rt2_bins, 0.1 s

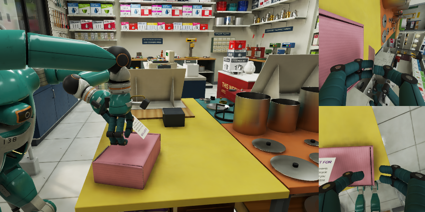R 612 -110 980, 3 0 -100, -4 -100 0, 30, tips 0 -24 129, 12 23 131, -12 23 131. L 580 30 996, 86 -3 -51, 50 -3 86, 0, tips 0 9 128, 12 -4 130, -12 -4 130. Base. Camera 807 -642 1254, -16 94 -29, 99 17 0

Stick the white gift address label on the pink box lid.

0 128 128 128 128 128 128 195 128 128 128 128 128 128 128 128 128 128 124 124 127 128 127 255 128 128 128 128 128 128 128 128 128 128 128 128
